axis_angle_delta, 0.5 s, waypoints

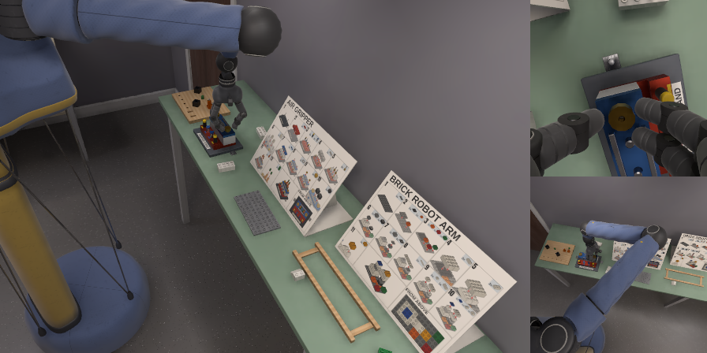R 649 -295 107, 0 0 -100, -82 57 0, 27, tips 0 -25 177, 15 25 178, -15 24 178. Base. Camera -207 -1364 1004, 54 54 -65, 73 -69 4

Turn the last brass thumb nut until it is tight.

position: 0.1 0.3 0.1; rotation: 0.00 0.00 1.00 55.1; gripper: 2.7; thumb: 0.0 0.0 0.0; index: 0.0 0.1 0.0; middle: 0.0 0.0 0.0
base: 0.0 0.0 0.0
